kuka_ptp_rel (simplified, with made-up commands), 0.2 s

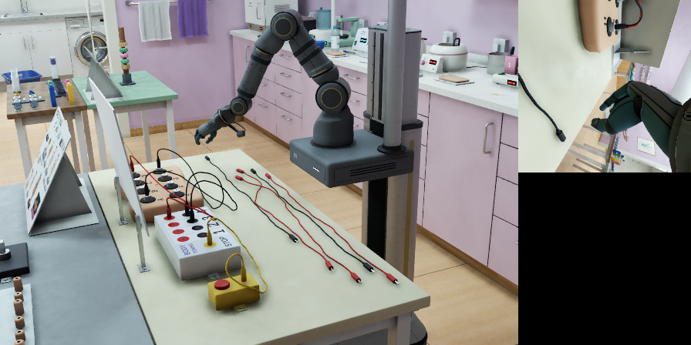R joints 35 26 -5 128 -1 -28 -53, 412 -314 852, 3 -67 -74, 100 2 1, 10, tips 13 24 104, 13 55 105, 6 37 62. Torso joints 520. Base. Camera 937 1651 1456, -33 -88 -34, -93 36 -4

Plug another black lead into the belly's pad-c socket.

PTP_REL {A1 4.81, A2 5.00, A3 0.23, A4 -2.66, A5 -6.83, A6 -2.51, A7 3.17}
GRIP(9.7)
